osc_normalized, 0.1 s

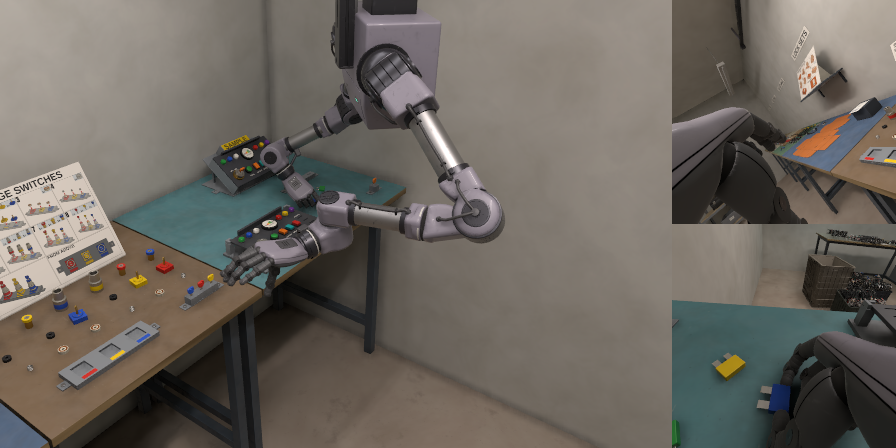R 130 -408 -3, -38 -28 -88, -44 90 -10, 13, tips 15 26 108, 23 65 109, 5 44 68, -11 40 60, -27 38 54. L 379 374 228, 60 22 -77, -72 -26 -64, 96, tips 15 12 123, 26 -105 124, 5 -106 125, -16 -106 122, -40 -102 103. Base. Camera 385 1460 981, -15 -86 -49, -99 17 1

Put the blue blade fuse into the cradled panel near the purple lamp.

[0.000, 0.000, 0.000, 0.000, 0.000, 0.000, 1.00, 0.000, 0.000, 0.000, 0.000, 0.000, 0.000, 0.000, 0.000, 0.000, 0.000, 0.007, -0.010, 0.000, 0.000, 0.000, 0.000, 0.000, 0.000, 0.000, 0.000, 0.000, -1.00, 0.000, 0.000, 0.000, 0.000, 0.000, 0.000, 0.000, 0.000, 0.000, 0.000, 0.000, 0.000, 0.000, 0.000, 0.000, 0.000, 0.000, 0.000]
